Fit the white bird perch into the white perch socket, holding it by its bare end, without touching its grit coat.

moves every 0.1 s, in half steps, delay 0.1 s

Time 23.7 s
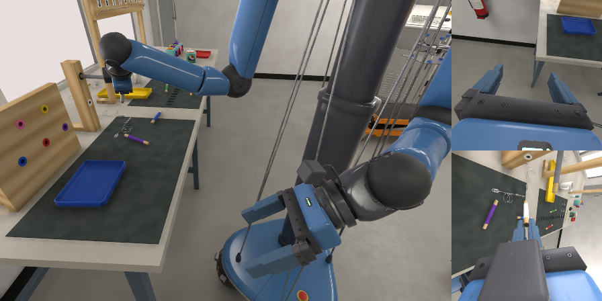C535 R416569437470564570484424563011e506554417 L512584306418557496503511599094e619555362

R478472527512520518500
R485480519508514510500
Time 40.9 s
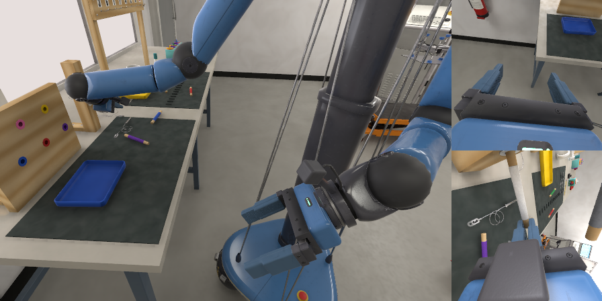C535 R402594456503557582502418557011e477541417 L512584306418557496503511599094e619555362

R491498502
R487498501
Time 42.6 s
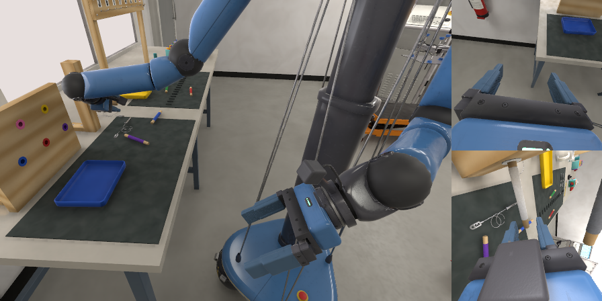C535 R399593456503557582502418557040e475540417 L512584306418557496503511599094e619555362

R511494491
R519488482
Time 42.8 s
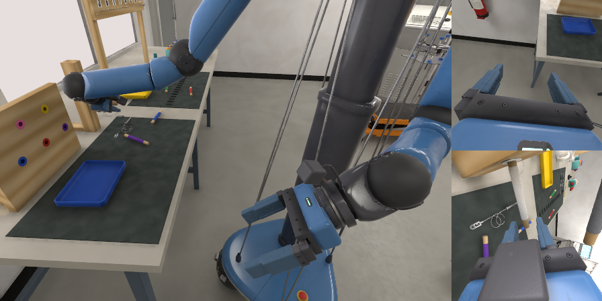C535 R400593456503558582502418558040e476541417 L512584306418557496503511599094e619555362

R525482476
R532478467
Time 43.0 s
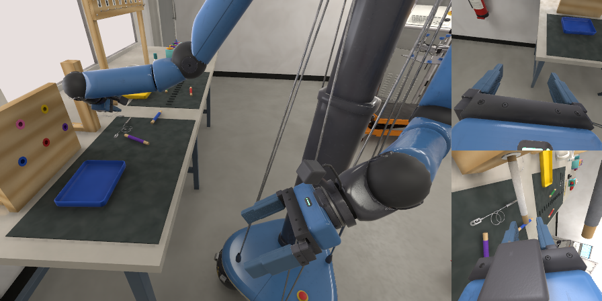C535 R402592453503558582502418558040e479543416 L512584306418557496503511599094e619555362

R537474462
R538472460
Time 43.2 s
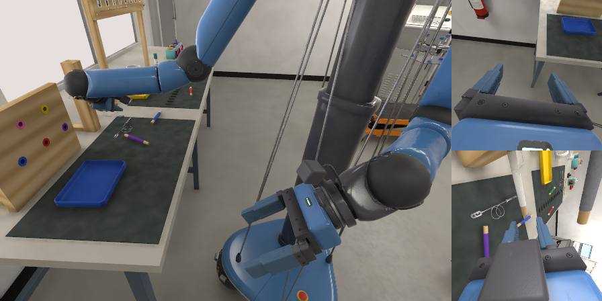C535 R406589449502558582502418558040e484545415 L512584306418557496503511599094e619555362

R533474461
R525480469
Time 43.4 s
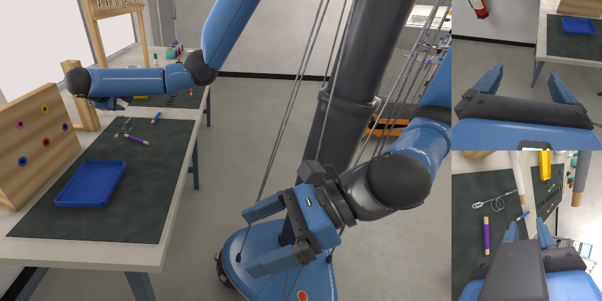C535 R410586445502558582502418558040e487547414 L512584306418557496503511599094e619555362

R517488482
R508494492
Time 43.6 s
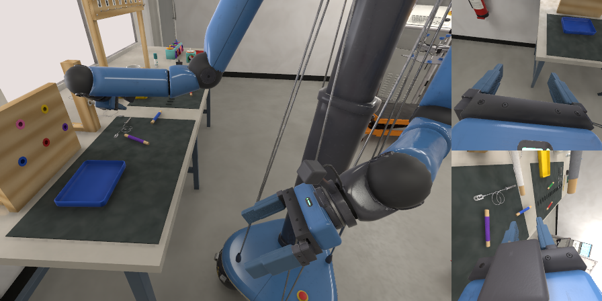C535 R413584442502558582502418558040e489548414 L512584306418557496503511599094e619555362

hold
hold
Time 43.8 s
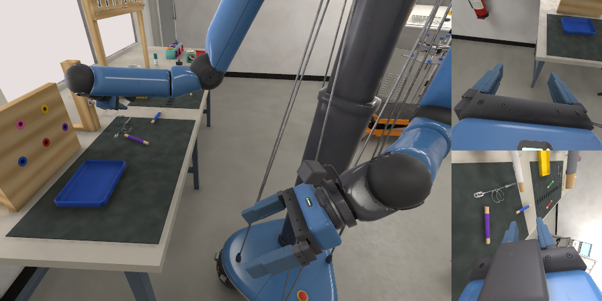C535 R413584441503558582502418558040e489548413 L512584306418557496503511599094e619555362

hold
hold
hold
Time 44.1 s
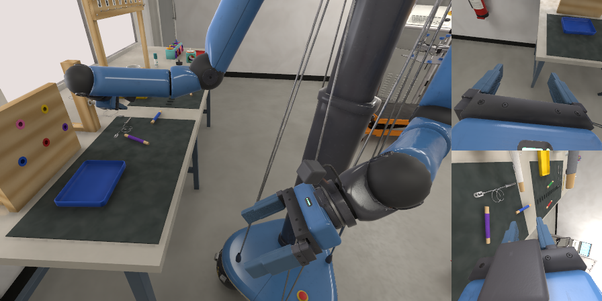C535 R413584441503557582502418557040e489548413 L512584306418557496503511599094e619555362

R498498499
hold
hold
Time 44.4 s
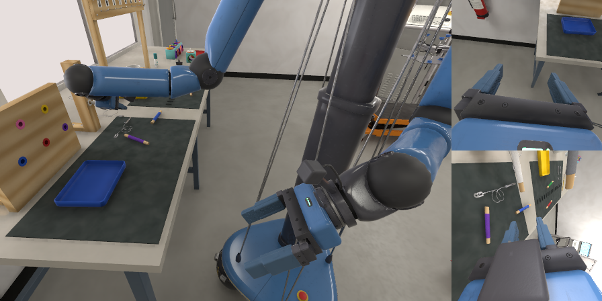C535 R413583441503557582502418557040e489547413 L512584306418557496503511599094e619555362

hold
hold
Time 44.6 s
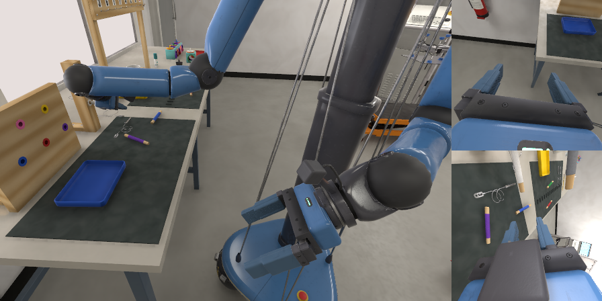C535 R413583441503557582502418557040e489547413 L512584306418557496503511599094e619555362

hold
hold
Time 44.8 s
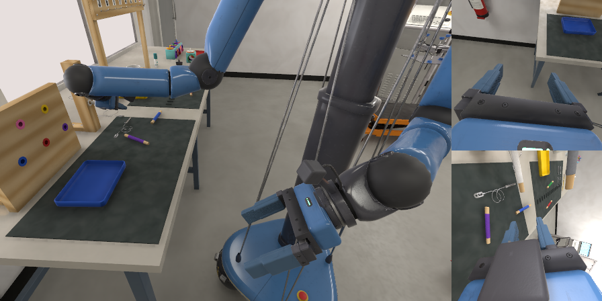C535 R413583441503557582502418557040e489547413 L512584306418557496503511599094e619555362

hold
hold
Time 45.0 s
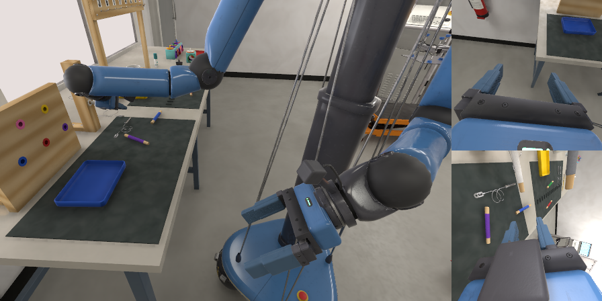C535 R413583441503557582502418557040e489547413 L512584306418557496503511599094e619555362

hold
hold
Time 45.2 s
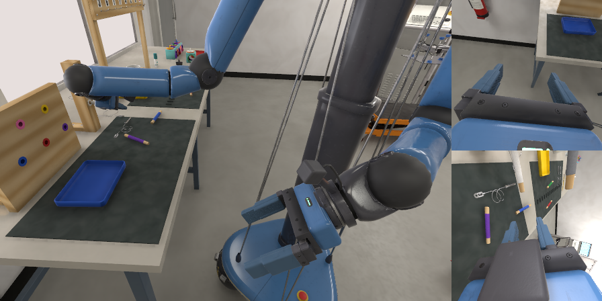C535 R413583441503557582502418557040e489547413 L512584306418557496503511599094e619555362

done
